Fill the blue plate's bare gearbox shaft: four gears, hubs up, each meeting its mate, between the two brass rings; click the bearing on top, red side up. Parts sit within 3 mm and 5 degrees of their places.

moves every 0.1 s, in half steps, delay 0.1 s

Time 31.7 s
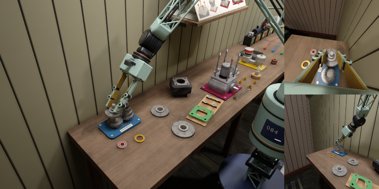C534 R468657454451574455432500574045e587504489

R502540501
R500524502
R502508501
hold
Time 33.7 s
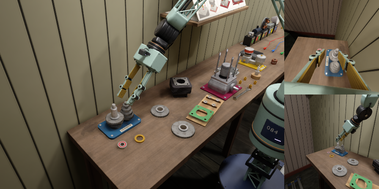C534 R488643457446574460441500580061e607488488

R588544521501520496500
R582544529501520496500
R579544536503520495500
R577548542502520493500
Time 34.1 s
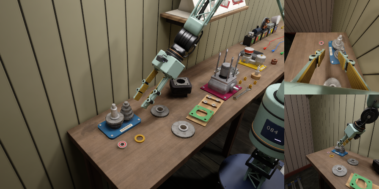C534 R503650462441574468452500588061e610485487

R575552553502522493500
R573552562501522496500
R569554569503518495500
R557558570503514495500
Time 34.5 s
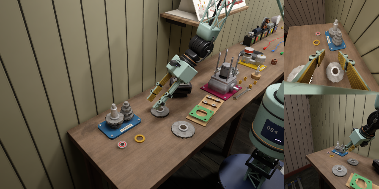C534 R520661475438576478467500594061e610486491

R541564556
R524564537501504498500
R511552518
R501534506
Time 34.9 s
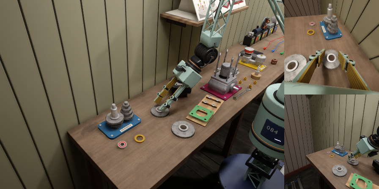C534 R526673483438576480470501595061e602491496

R500518500
R500512498
hold
hold
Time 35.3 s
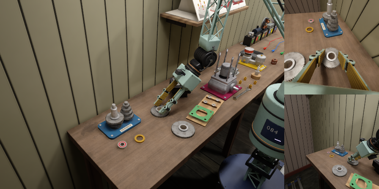C534 R526676483439577481470500595061e598495497

hold
R500500500500500500460
R500500500500500500460
R500500502500500500460
R500500500500500500460
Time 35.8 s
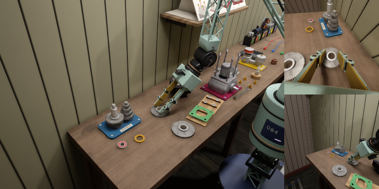C534 R526676483439577481470500595050e598495497

R500500500500500500490
R500500500500500500490
R500500500500500500490
R500486500500498500500
R500466498500496500500
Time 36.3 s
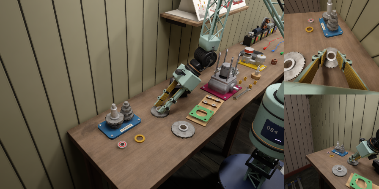C534 R526676483439577481470500595046e598495497

R498438484500494500500
R495412464500490500500
R491408440500486502500
R487418425500484502500
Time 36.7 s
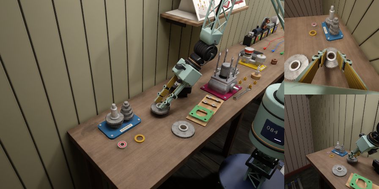C534 R525666480440577478466500594046e608487495

R476432413499482502500
R470436413497482503500
R455436421497482503500
R441440430497480503500
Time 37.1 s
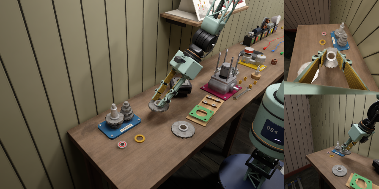C534 R521650463444578472455500590046e621479486

R427448446497480503500
R419458465497482503500
R408466478497484503500
R397474491497484505500
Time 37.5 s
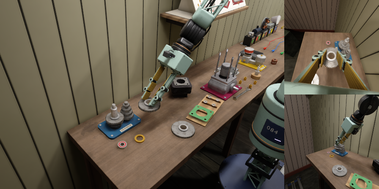C534 R505640451449578464443500582046e618480483

R390480505497486505500
R386484514497486505500
R393490519497490505500
R407496515498494507500
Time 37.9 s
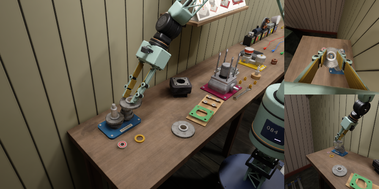C534 R486637452453578459435501576046e608486485

R428500510498498507500
R454504505
R475508500
R489508499
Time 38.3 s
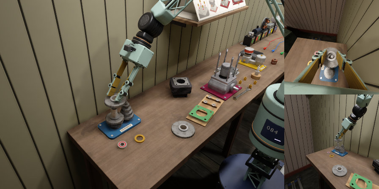C534 R469637455454577457432501573046e597495488

R498506499
hold
hold
hold
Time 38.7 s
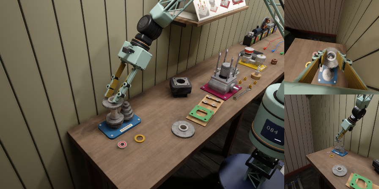C534 R468639454453577457433500574046e597495488

R500514500
R500530500
R500538500
R502532501
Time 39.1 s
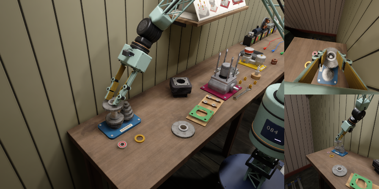C534 R468643454453577457433500574046e595497488

R502536501
R500546500
R500550500
R500544502
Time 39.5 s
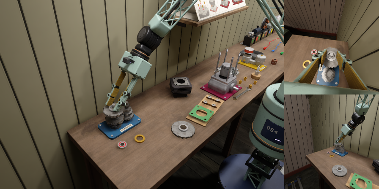C534 R468652454453577456432500574046e590501488

R502532501
R502518500
hold
R500500500
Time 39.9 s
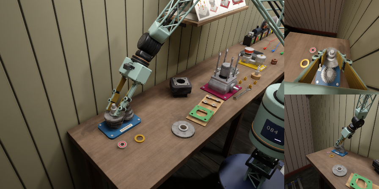C534 R468658454453577457433500574046e587504488

hold
hold
R502500500500500500510
R500498500
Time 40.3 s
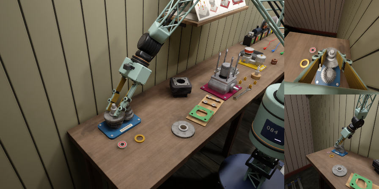C534 R468658454453577457433500574046e586504488

R500496500
R500490500
R502478500
R502460500
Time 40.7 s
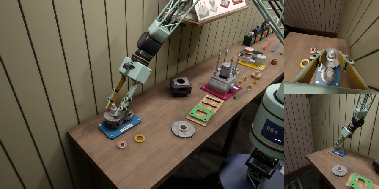C534 R468657454453577457433500574056e587504488

R502436501
R506420500
R528434495500498500500
R553460491500496500500
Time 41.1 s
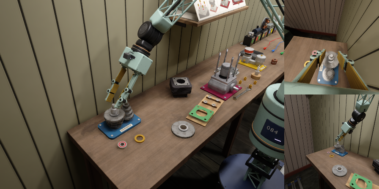C534 R469643454452577457433500574056e594498488

R579488484500494498500
R598502479500492498505
R605514475501490498500
R605522475501488498500
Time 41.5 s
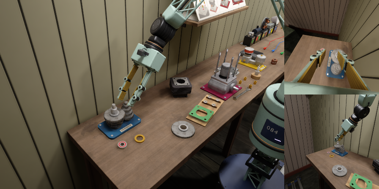C534 R486640451454577455430499571057e604489487

R605528474501486496500
R603530474501486496500
R603532476501486496500
R604534480500486494500
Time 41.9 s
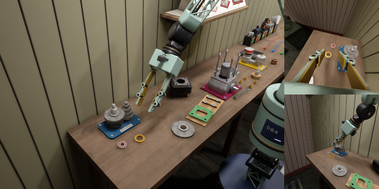C534 R508646446457577453425498566061e611484485

R604534486500486494500
R605538492500486494500
R606542502501486496500
R600544512501488496500
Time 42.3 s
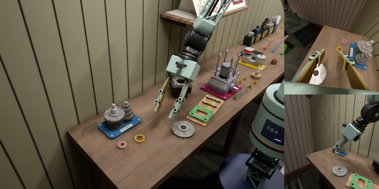C534 R529652443462578450420499559061e616482485

R594544522499490496500
R583544526501492496500
R560542524
R539536515501496496500
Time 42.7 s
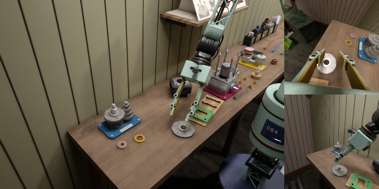C534 R547661448465578449417498555061e615482489

R518528508
R507518502
R504510499
hold
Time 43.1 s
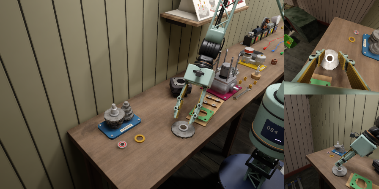C534 R551665449466579448416499554061e611485491

R500502500
hold
hold
hold
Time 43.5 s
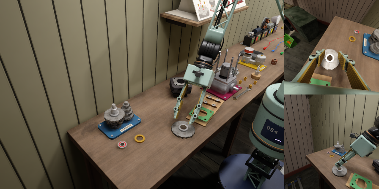C534 R551666449467579448416500554061e610485491

R503520497
R505540497
R503550497
R502542500
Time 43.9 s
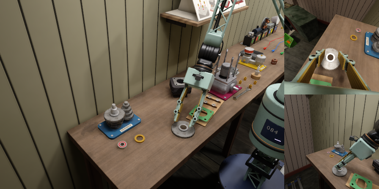C534 R551671449467579448416500554061e606488491

R502526500
R500516500
hold
hold
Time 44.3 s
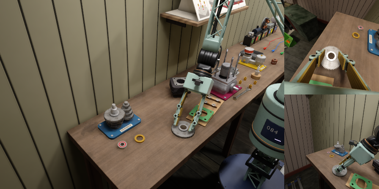C534 R551676449467579448416500554061e599493491

hold
R500500500500500500460
R500500500500500500460
R500500500500500500460
hold
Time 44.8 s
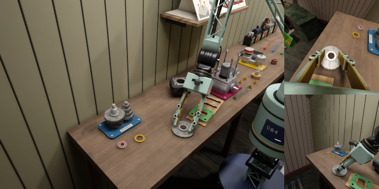C534 R551676449467579448416500554057e599493491

R500500500500500500460
R500500500500500500490
R500496500500500500490
R500482500500500500490
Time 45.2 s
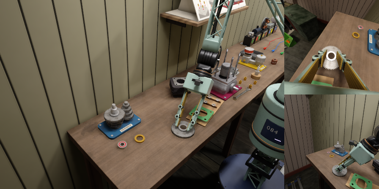C534 R551676449467579448416500554045e599493491

R500458498500502500500
R494426500500504500500
R484404502500506500500
R468394506500508500500
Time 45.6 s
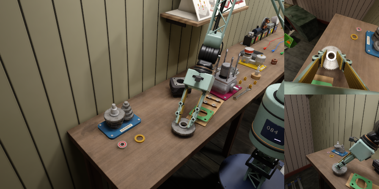C534 R550667449467579449417500556045e613484489

R448400505499508502500
R425418505499510502500
R409438507497510503500
R399456507497510505500
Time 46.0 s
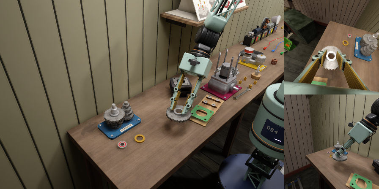C534 R541650450465580452420501560045e624477488

R393470509497512505500
R392478507499512504500
R392480507499512504500
R390478507499512504500
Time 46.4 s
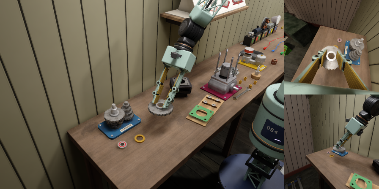C534 R519643451462580453424501565045e620479488

R392480507499512504500
R392478507499512504500
R392478507500512506500
R390478507498510507500
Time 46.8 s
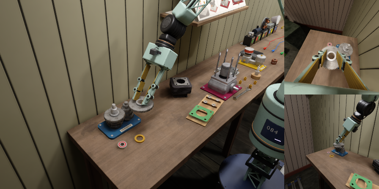C534 R497640453459580457428501570045e611485487

R394482506497508505500
R409486507
R427490504499504504500
R452498500
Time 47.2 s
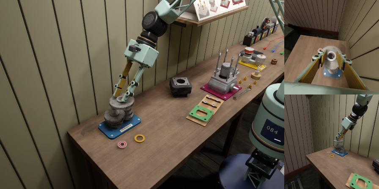C534 R476637454457580458431502573045e601492487

R473504499
R489506499
R496504501
R500502500
